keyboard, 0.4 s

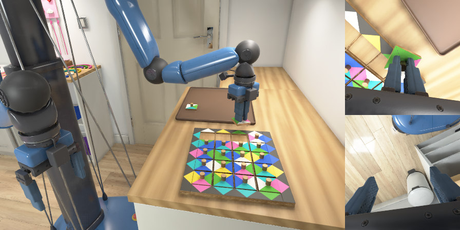R -266 346 373, 0 100 0, 49 0 87, 94. L 225 364 705, 0 100 1, 89 0 45, 12. Base. Camera 430, -2 44 90, 100 5 0

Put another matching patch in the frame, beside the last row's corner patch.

L> a14 f10 s48 e18 x6
